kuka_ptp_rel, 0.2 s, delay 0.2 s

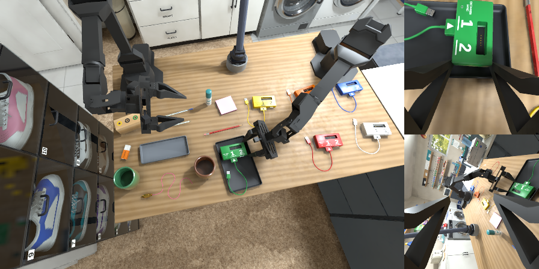R joints 4 0 102 -104 -85 -41, 406 -250 314, -3 97 -25, 49 -21 -84, 66. L joints 45 43 73 36 38 121, 445 -21 19, 10 -61 -79, -99 -15 -1, 54. Camera 657 -199 748, -37 0 -93, 7 100 -3

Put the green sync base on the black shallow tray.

R: GRIP(65.7)
L: PTP_REL {A1 -0.01, A2 0.05, A3 0.00, A4 0.26, A5 -0.13, A6 -0.20}
L: GRIP(50.2)
